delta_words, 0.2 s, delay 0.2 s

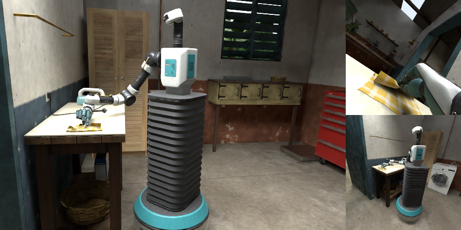R -464 347 1251, 15 64 -76, 13 -77 -62, 0, tips 12 47 124, 25 50 126, 6 62 124, -10 43 56, -22 42 51. Camera 1228, 1 21 98, 100 -4 0

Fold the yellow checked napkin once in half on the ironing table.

R left 6 down 6 away 33 tipaway 0t504510497i497491497m500498499r500500500l500500501
